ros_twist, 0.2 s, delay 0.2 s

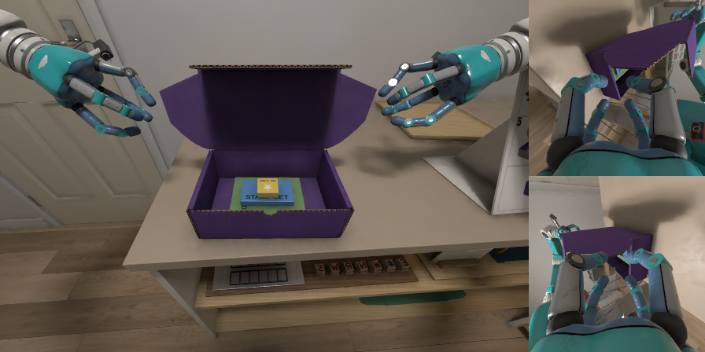R 490 -223 179, 5 86 -50, -73 -31 -61, 39, tips 0 -26 123, 26 0 123, 0 27 123, -26 0 123. L 462 206 173, -3 -81 -59, 51 -52 69, 39, tips 0 26 123, 26 0 123, 0 -26 123, -25 0 123. Base. Head 0 41. Camera 160 0 305, 75 0 -66, 0 -100 0

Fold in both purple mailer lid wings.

right_twist: {linear: {x: 0.000, y: 0.000, z: 0.000}, angular: {x: 0.00, y: 0.00, z: 0.00}}
right_gripper: {position: 0.039}
right_thumb: {thumb_x: 0.000, thumb_y: 0.000, thumb_z: 0.000}
right_index: {index_x: 0.000, index_y: 0.000, index_z: 0.000}
right_middle: {middle_x: 0.000, middle_y: 0.000, middle_z: 0.000}
right_ring: {ring_x: 0.000, ring_y: 0.000, ring_z: 0.000}
left_twist: {linear: {x: 0.030, y: -0.001, z: 0.006}, angular: {x: -0.12, y: 0.21, z: 0.24}}
left_gripper: {position: 0.040}
left_thumb: {thumb_x: 0.000, thumb_y: 0.000, thumb_z: 0.000}
left_index: {index_x: 0.000, index_y: 0.000, index_z: 0.000}
left_middle: {middle_x: 0.000, middle_y: 0.000, middle_z: 0.000}
left_ring: {ring_x: 0.000, ring_y: 0.000, ring_z: 0.000}
cmd_vel: {linear: {x: 0.000, y: 0.000}, angular: {z: 0.00}}
head: {pan: 0.00, tilt: 0.00}
